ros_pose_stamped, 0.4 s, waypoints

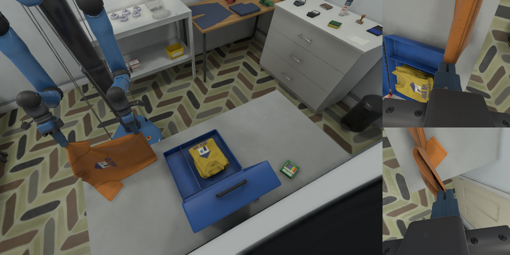R 571 -89 1155, 46 6 -89, 88 12 46, 2. L 556 221 1067, 30 4 -95, -94 -13 -30, 2. Base. Camera 1134 407 1823, -55 11 -83, 30 95 -8
right_pose: {position: {x: 0.5712, y: -0.0887, z: 1.1553}, orientation: {x: 0.639, y: 0.731, z: 0.181, w: 0.156}}
right_gripper: {position: 0.0022}
left_pose: {position: {x: 0.5564, y: 0.2214, z: 1.0668}, orientation: {x: -0.745, y: 0.649, z: -0.100, w: 0.116}}
left_gripper: {position: 0.0018}
base: {forward: 0.0000, left: 0.0000, turn_left: 0.000}

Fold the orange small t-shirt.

right_pose: {position: {x: 0.5485, y: -0.0937, z: 1.1590}, orientation: {x: 0.637, y: 0.729, z: 0.188, w: 0.165}}
right_gripper: {position: 0.0000}
left_pose: {position: {x: 0.5292, y: 0.2166, z: 1.0703}, orientation: {x: -0.743, y: 0.646, z: -0.117, w: 0.131}}
left_gripper: {position: 0.0000}
